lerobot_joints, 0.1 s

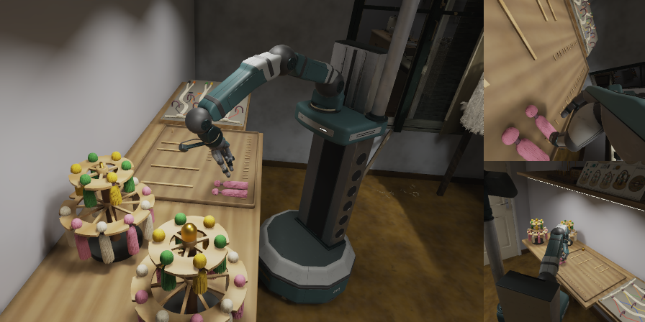R joints -11 62 56 100 132, 582 116 70, -24 41 -88, -67 -73 -15, 20, tips 15 22 124, 15 71 125, 7 44 74. Torso joints 648. Base. Camera 1049 901 658, -47 -72 -51, -85 52 6
{"j1.pos": -10.9, "j2.pos": 61.9, "j3.pos": 55.6, "j4.pos": 99.7, "j5.pos": 132.5, "grip.pos": 21, "thumb_x.pos": 15.4, "thumb_y.pos": 22.2, "thumb_z.pos": 124.2, "index_x.pos": 15.4, "index_y.pos": 71.3, "index_z.pos": 125.2, "middle_x.pos": 6.6, "middle_y.pos": 43.6, "middle_z.pos": 74.3, "t1.pos": 648.4, "forward.pos": 0.0, "left.pos": 0.0, "turn_left.pos": 0.0}

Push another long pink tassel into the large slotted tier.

{"j1.pos": -11.2, "j2.pos": 62.2, "j3.pos": 56.2, "j4.pos": 98.9, "j5.pos": 132.7, "grip.pos": 22, "thumb_x.pos": 15.5, "thumb_y.pos": 22.3, "thumb_z.pos": 124.3, "index_x.pos": 15.3, "index_y.pos": 71.2, "index_z.pos": 125.2, "middle_x.pos": 6.6, "middle_y.pos": 43.7, "middle_z.pos": 74.5, "t1.pos": 648.4, "forward.pos": 0.0, "left.pos": 0.0, "turn_left.pos": 0.0}
